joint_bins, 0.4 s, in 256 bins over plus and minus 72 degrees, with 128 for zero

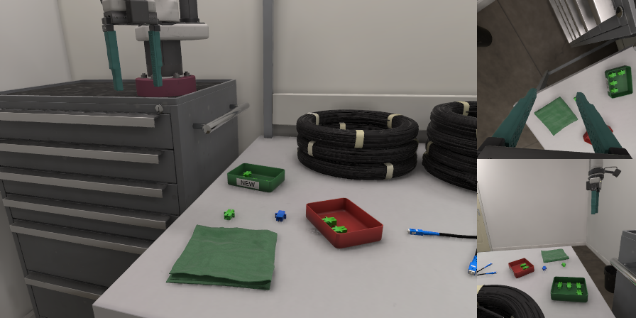R joints 24 32 115 -11 39 -44, 330 -148 1027, -1 0 -100, -19 98 0, 65. Camera 978 -285 1085, -84 44 -32, 47 88 -3

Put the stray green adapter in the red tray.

114 151 117 133 113 123 179
